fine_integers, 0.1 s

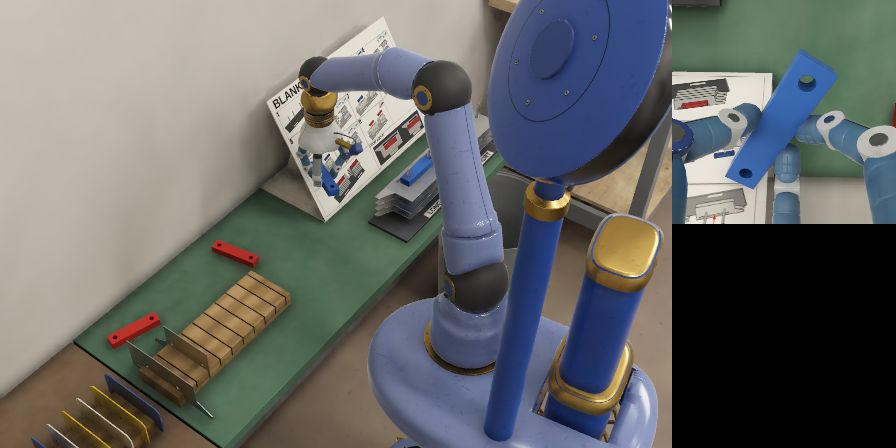R 473 -189 151, 0 0 -100, 62 78 0, 21, tips 0 -25 147, 11 10 144, -12 10 144. Base. Camera -226 1026 1379, 34 -63 -70, -88 -47 -1
47319,-18939,15109,-10333,-29643,-8,2091,0,-2509,14669,1090,986,14437,-1205,986,14399,0,0,0

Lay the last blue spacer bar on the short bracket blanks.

45047,-24029,16086,-12378,-28854,183,599,0,-1296,14219,567,123,14035,-596,311,14017,3,8,0
